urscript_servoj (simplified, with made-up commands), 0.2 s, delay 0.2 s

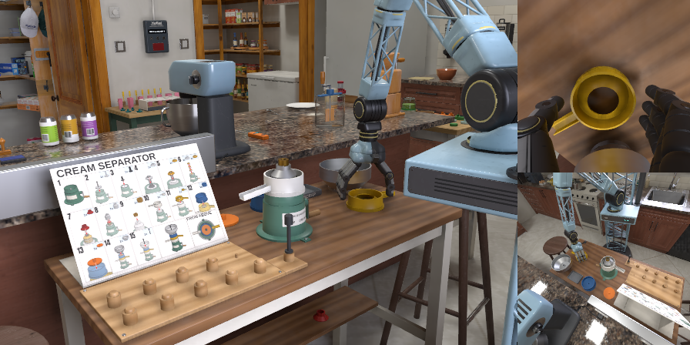R joints 29 42 1 123 0 14 -70, 530 -238 44, 1 1 -100, 73 68 2, 139, tips 0 -82 176, 30 80 178, 0 80 178, -30 80 178. Torso joints 564. Base. Camera -263 1158 573, 65 -71 -28, -74 -67 -3
servoj([0.4997, 0.7337, 0.0253, 2.1521, -0.0025, 0.2482, -1.2252])
rq_move(22)
set_thumb([0.000, -0.082, 0.176])
set_index([0.030, 0.080, 0.178])
set_middle([0.000, 0.080, 0.178])
set_ring([-0.030, 0.080, 0.178])
set_torso([0.564])
set_base([0.000, 0.000, 0.0000])

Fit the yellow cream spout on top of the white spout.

servoj([0.4982, 0.7630, 0.0252, 2.1475, -0.0049, 0.2213, -1.2225])
rq_move(23)
set_index([0.030, 0.079, 0.178])
set_ring([-0.030, 0.079, 0.178])
set_base([0.000, 0.000, 0.0001])
